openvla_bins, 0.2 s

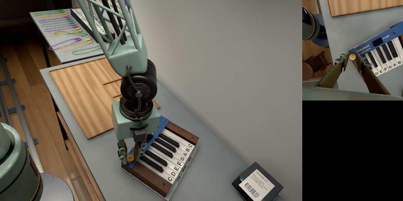R -73 194 714, -13 72 68, 93 -14 33, 32. Base. Camera 732, 13 -72 -69

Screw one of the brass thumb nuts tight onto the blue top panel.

128 128 128 136 83 85 47 128 128 128
